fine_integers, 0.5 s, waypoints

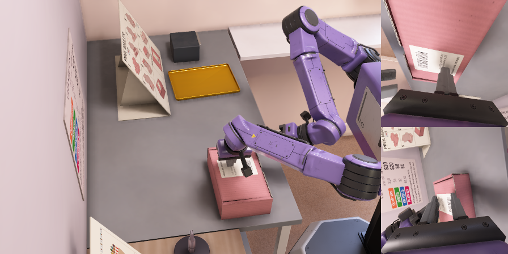R 446 -39 122, 78 -32 -54, -57 -2 -82, 31. L 558 -11 99, 1 -38 -93, 100 2 0, 0. Camera 804 991 1186, -9 -73 -68, -99 13 0
44584,-3877,12151,-15795,18422,-11796,3067,55816,-1080,9902,19865,20289,-3858,0

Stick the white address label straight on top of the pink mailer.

44681,-7885,14512,-15750,18466,-11812,4987,53548,-989,8903,19777,20366,-3853,35
